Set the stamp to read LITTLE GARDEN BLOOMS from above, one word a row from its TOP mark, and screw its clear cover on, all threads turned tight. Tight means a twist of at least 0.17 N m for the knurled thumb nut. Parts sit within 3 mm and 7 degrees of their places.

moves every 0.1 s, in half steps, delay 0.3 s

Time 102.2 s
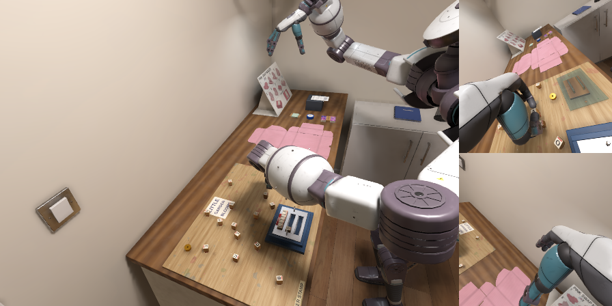C534 R559569554499600500402499518119t521486652i530630654m506630655e647587616 L529676443500600504498504400003t524459633i527427636m509445579e584595321

L519500432502438501500e579512435
L517502431504440502500e581538440
L517502427504438502500e577536449
L518506423501432503500e572524456
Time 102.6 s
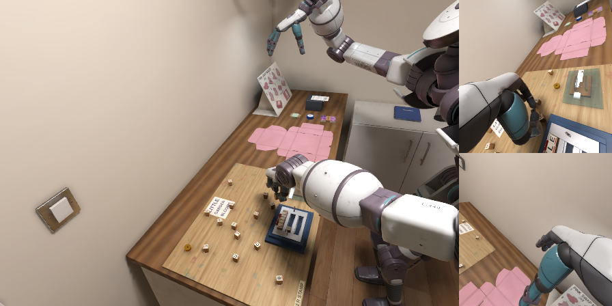C534 R559569555499600500402499518119t521486652i530630654m506630655e647587616 L533676427498600506546506411003t524459633i527427636m509445579e601593305

L517508421501428503500
L513512436501442503500
L510522459499462502500
L504520480499480502500
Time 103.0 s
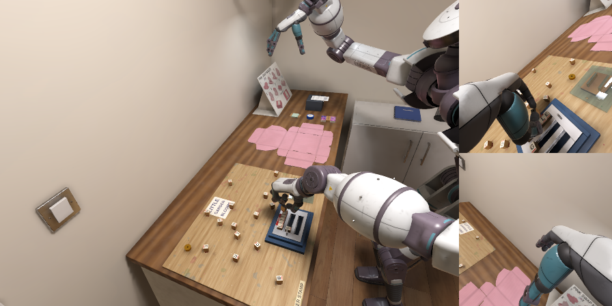C534 R559569554499600500402499518119t521486652i530630654m506630655e647587616 L537676411494600506582508443003t524459633i527427636m509445579e617599295

L499510493497492501500
hold
hold
hold
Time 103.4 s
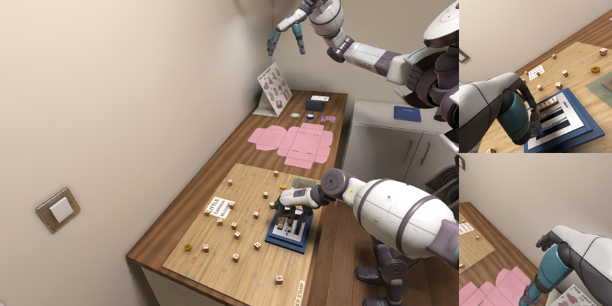C534 R559569555499600500402499518119t521486652i530630654m506630655e647587616 L539680403492600505593509466003t524459633i527427636m509445579e621601293

hold
L503508499496498500500
L502514501492496503500
L501518503
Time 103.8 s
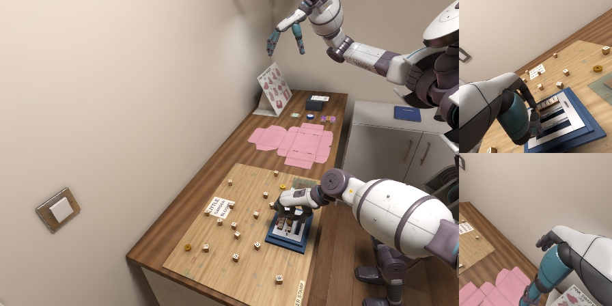C534 R559569555499600500402499518119t521486652i530630654m506630655e647587616 L539680403492600503594509466003t524459633i527427636m509445579e620601293

L501518503
L500516500
L501514498
L501512498
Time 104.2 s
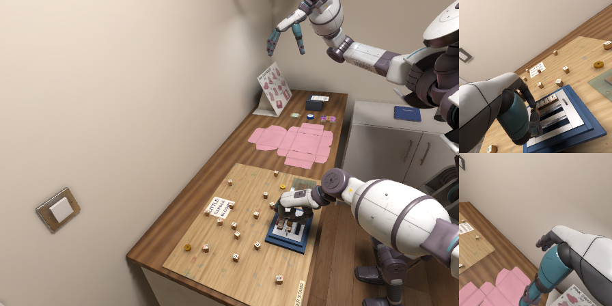C534 R559569555499600500402499518119t521486652i530630654m506630655e647587616 L539683403490600500594509467003t524459633i527427636m509445579e618602294

hold
L502502501499500497500
L502502501497500492500
L497502501494500489500
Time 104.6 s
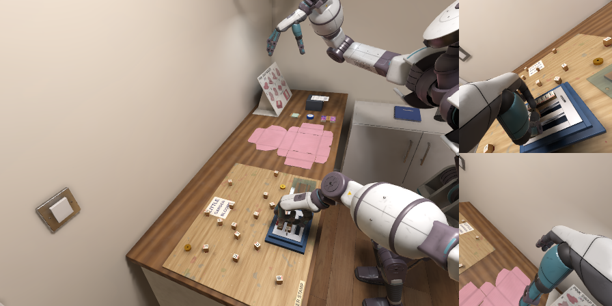C534 R559569555499600500402499518119t521486652i530630654m506630655e647587616 L540686403490600500594509467003t524459633i527427636m509445579e618603294

L497502501493500486500
L497504501496500490500
L498504499
L498502495502500501500
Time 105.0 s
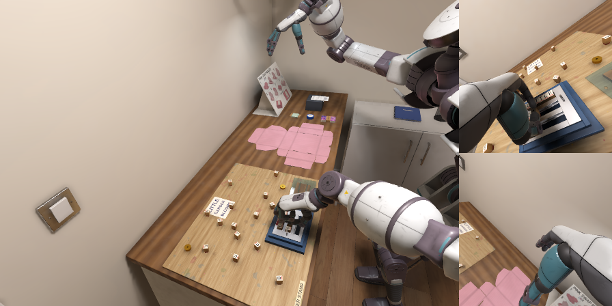C534 R559569555499600500402499518119t521486652i530630654m506630655e647587616 L540686403496600497594502467003t524459633i527427636m509445579e615602296

L497502492505500504500
hold
hold
hold
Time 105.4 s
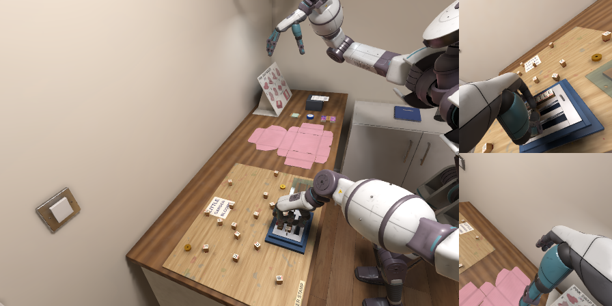C534 R559569555499600500402499518119t521486652i530630654m506630655e647587616 L539687403499600497594500467003t524459633i527427636m509445579e615602296

hold
hold
hold
L501500498t501496498i501504498
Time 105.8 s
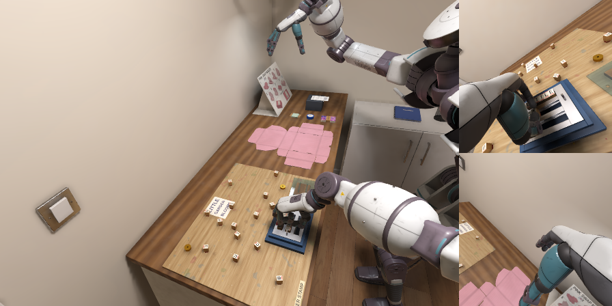C534 R559569555499600500402499518119t521486652i530630654m506630655e647587616 L539687402498600498594501467003t524459633i527427636m509445579e616603296

L503500497t499500500i500501500
L505498498t500501500i500499500
L505494498
L505480498t500502500i500499500e507488494
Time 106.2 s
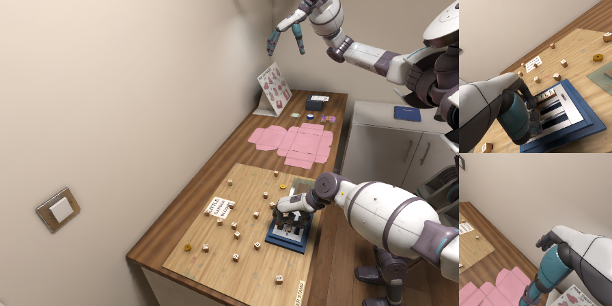C534 R559569555499600500402499518119t521486652i530630654m506630655e647587616 L539687402498600498594501467003t524460633i527427636m509445579e616602295

L502468505500506500500t500502500i500499499e504484495
L500472532500536500500t500504500i499495499m500501504e492486503
L499484560499566497500t500502500m500500507
L498492568501576498500m500500507
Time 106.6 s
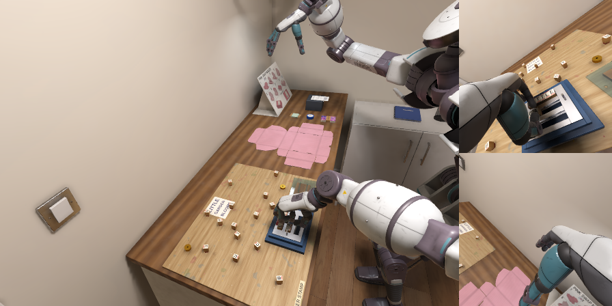C534 R559569555499600500402499518119t521486652i530630654m506630655e646587616 L540683402498600498594501465006t524461633i527425636m509445579e617601295

L499498566501574498500m500500508
L498500562501572498500m500500507
L498500562501570498500
L498498562501568498500e435494547
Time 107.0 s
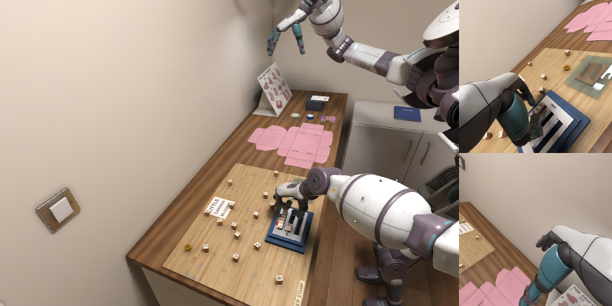C534 R559569555499600500402499518119t521486652i530630654m506630655e646587616 L540681416497600499564501423010t524463633i526420635m509445587e610599299

L499500565501570498500m500500501e429498557
L498500568502574496500e423508568
L499502571502578496500
L497500575499582497500
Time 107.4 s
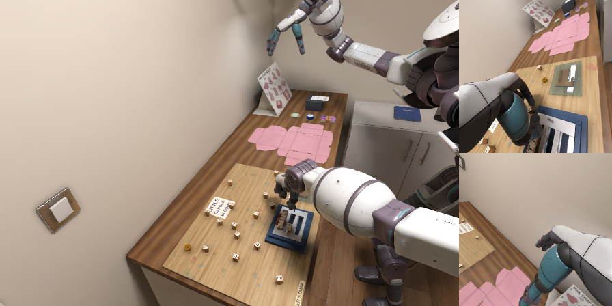C534 R559569555499600500402499518119t521486652i530630654m506630655e647587616 L540680429497600500517500402010t524463633i526420635m509445592e596598309

L499500577498584499500e414524605
L499500577498584499500e415516618
L499500577498584499500e420512627
L499500577498584499500e425512636
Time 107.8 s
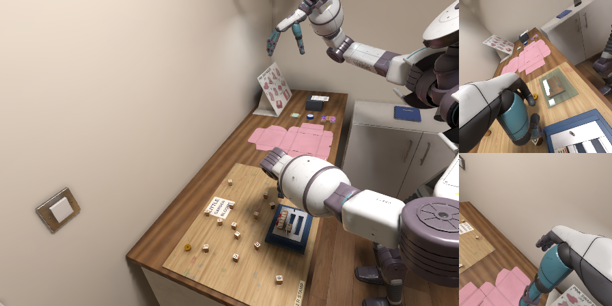C534 R559569554499600500402499518119t521486652i530630654m506630655e646587616 L539681445498600502458501409010t524463633i526420635m509446592e578603328

L499500577496584498500e433508643
L499500577496584500500e443504650
L499502577496584500500e455500652
L499506577496584500500e466498652
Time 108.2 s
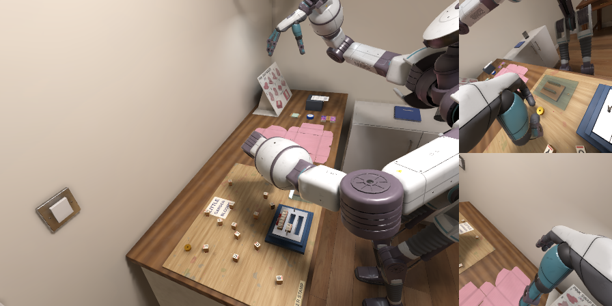C534 R559569555499600500402499518119t521486652i530630654m506630655e646587616 L539681461500600503412501452010t524463633i526420635m509446592e562605356

L499512577497584503500e475498650
L497520575497582503500e487498644
L499528556497562503500
L499532534497536503500
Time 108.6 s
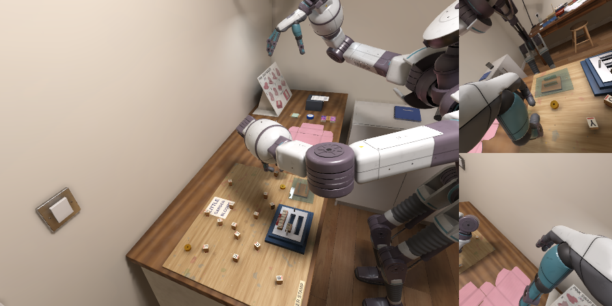C534 R559569555499600500402499518119t521486652i530630654m506630655e646587616 L538682478501600503401501514010t524463633i526420635m509446592e554606388

L499524513497516503500
L499510502499506502500
hold
hold
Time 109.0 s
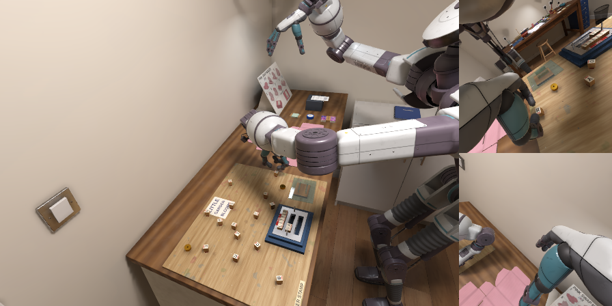C534 R559569555499600500402499518119t521486652i530630654m506630655e646587616 L538688487502600501410501544010t524463633i526420635m509446592e554608405

L500500500
hold
L503504497
L512514487
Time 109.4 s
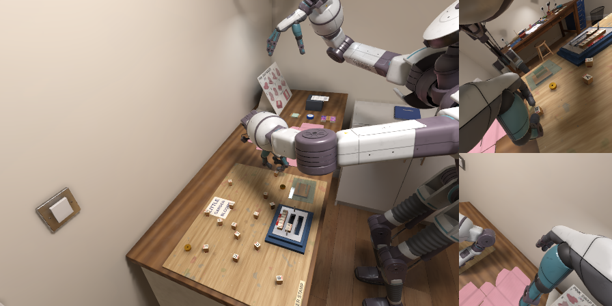C534 R559569555499600500402499518119t521486652i530630654m506630655e646587616 L538688486501600501411501545010t524463633i526420635m509446592e554608405

L515522485
L508520490
L501512498500498500500
L500506500
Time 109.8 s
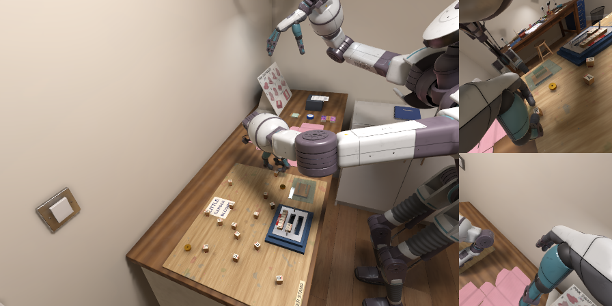C534 R559569555499600500402499518119t521486652i530630654m506630655e647587616 L540691485501600501411500545010t524463633i526420635m509446592e554609402

hold
hold
L500500500
Lt500498500i500502500
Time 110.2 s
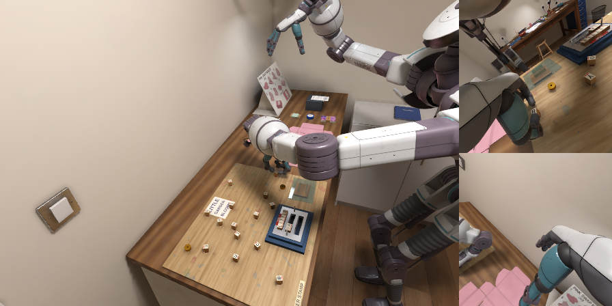C534 R559569555499600500402499518119t521486652i530630654m506630655e646587616 L540692484501600501410500544010t524463633i526420635m509446592e554610402

Lt500495500i500505500
hold
Li500505500
Lt500503500i500505500
Lt500503500i500500501
Lt500499499i500501499
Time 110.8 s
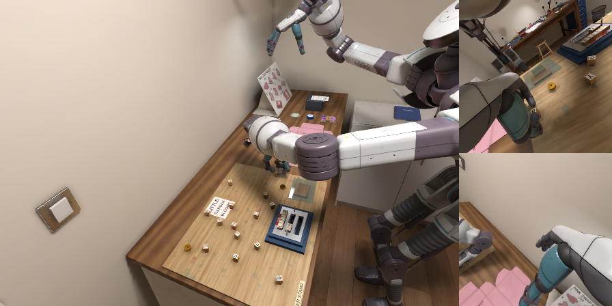C534 R559569555499600500402499518119t521486652i530630654m506630655e646587616 L540692484501600501410500544003t524459633i526425635m509446592e554610402

Lt501493498i501504498m500500496
Lt501491497i501507496
Lt500499500i500501500m500500501
Lt500497499i500503499m500500502
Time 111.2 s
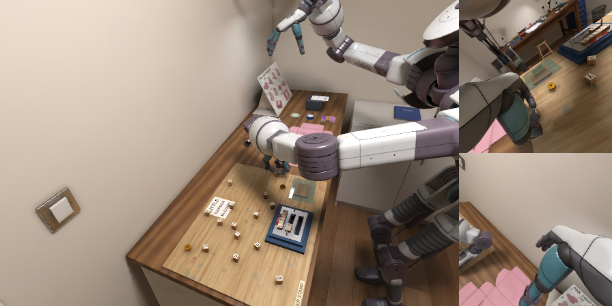C534 R559569555499600500402499518119t521486652i530630654m506630655e646587616 L540692484501600501410500544004t524460633i527427635m509446592e554610402

Lt501494497i501506497m500500498
L500494500t501493497i501507497
L500480500t501492497m500500496e498482499
L499460497500496500500m500500496e497472492
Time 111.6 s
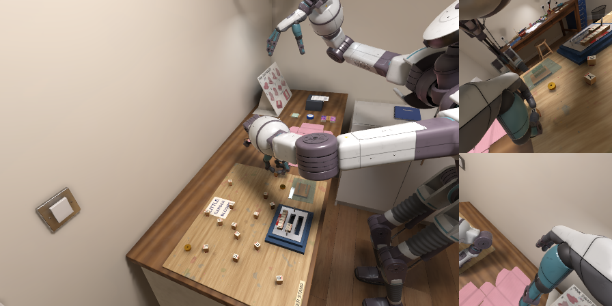C534 R559569555499600500402499518119t521486652i530630654m506630655e646587616 L540692484501600501410500544003t524459633i527427635m509446591e554610402

L500440489500488500500m500500496e496468477
L502438475500472500500m500500496e497472449
L500448452500446500500m500500496e502482412
L499468435499426497500e512494382
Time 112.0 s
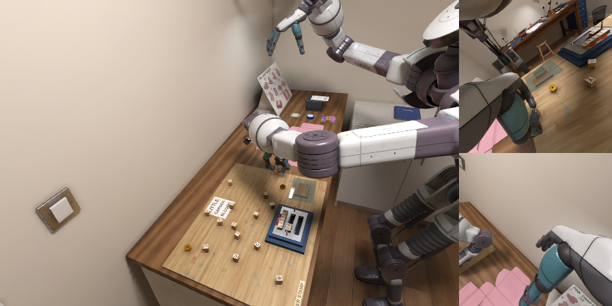C534 R559569555499600500402499518119t521486652i530630654m506630655e647587616 L540686484501600501409500542003t524459633i527427636m509445586e553605399

L498482430502420496500m500500497e522500368
L500494431502418494500e529506365
L500502431502418496500m500499498e539508363
L498502432503418497500e548504362
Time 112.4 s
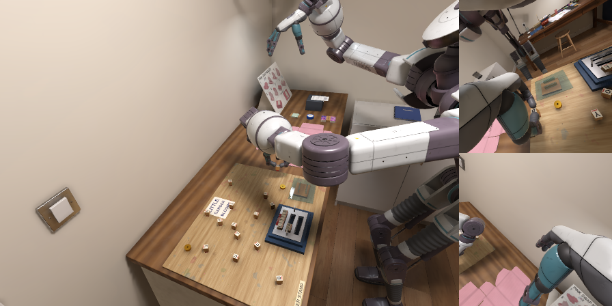C534 R559569555499600500402499518119t521486652i530630654m506630655e647587616 L540676473500600500400500500003t524459634i527427636m509445581e556602377

L500500431503418497500e559498362
L501502429503418497500e568498366
L498500430504420500500e577492371
L500502431504420500500e582488380
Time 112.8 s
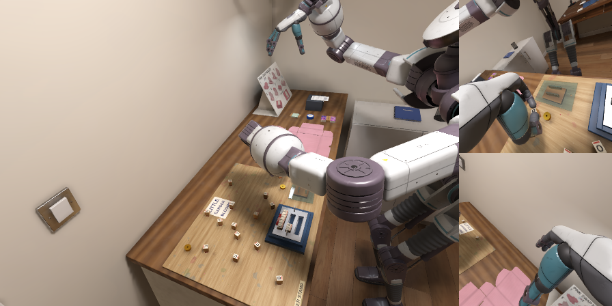C534 R559569555499600500402499518119t521486652i530630654m506630655e646587616 L540676459502600501418502443003t524459634i527427636m509445579e566603348

L500502431504418500500e588486385
L500502431504418500500e591484395
L502502432504420500500e590480407
L501500435504424502500e583480424
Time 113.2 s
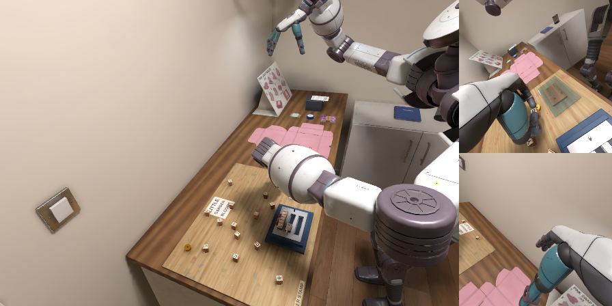C534 R559569554499600500402499518119t521486652i530630654m506630655e647587616 L540676444501600503466504406003t524459634i527427636m509444579e583600322

L500502442504430502500e576488436
L500502446504436502500
L502502449501438503500e567520452
L500500448501436503500e564534459
